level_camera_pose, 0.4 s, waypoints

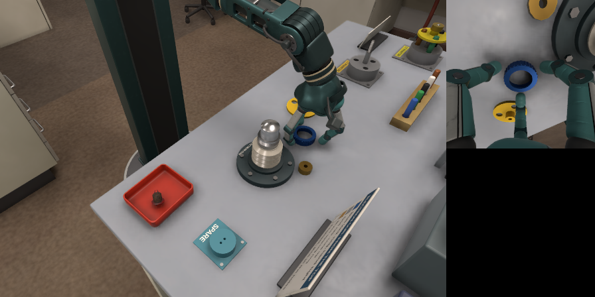R 182 497 493, -7 100 3, -90 -7 43, 67, tips 0 -42 152, 36 21 152, -36 21 153. Base. Camera 516, -2 74 67, 100 2 0
R545624373493600503410493543067t500500500i500500500m500500500 B500500500

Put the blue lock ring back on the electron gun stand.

R545625373494600503410493544058t500505500i496497500m505497500
